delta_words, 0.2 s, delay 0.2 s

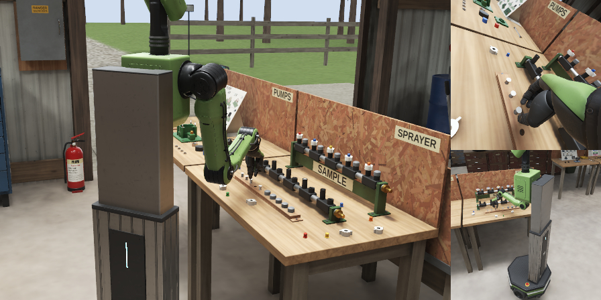R 127 685 2104, 0 100 0, 39 0 92, 21, tips 15 29 125, 23 64 126, 6 65 125, -10 40 66. Base. Camera 743, 0 27 96, 100 -2 0

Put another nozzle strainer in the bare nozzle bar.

R left 3 down 4 away 3 tipaway 0 open 1t500500500i500500500m500500500r500500500 B500500500
